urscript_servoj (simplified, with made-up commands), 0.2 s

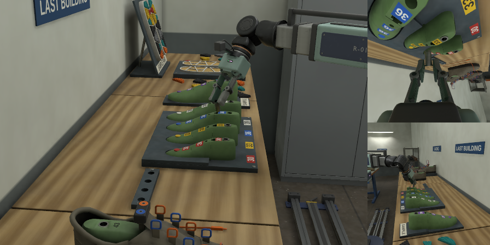R joints 38 90 39 39 39 -90 90, 559 -221 142, 39 49 -78, -78 63 1, 18. Torso joints 682. Camera 547 1041 517, 8 -94 -34, -100 -9 2
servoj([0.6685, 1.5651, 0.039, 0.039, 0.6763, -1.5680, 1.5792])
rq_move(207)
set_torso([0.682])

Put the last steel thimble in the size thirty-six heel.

servoj([0.8636, 1.4886, 0.048, 0.048, 0.9888, -1.6740, 1.4130])
rq_move(255)
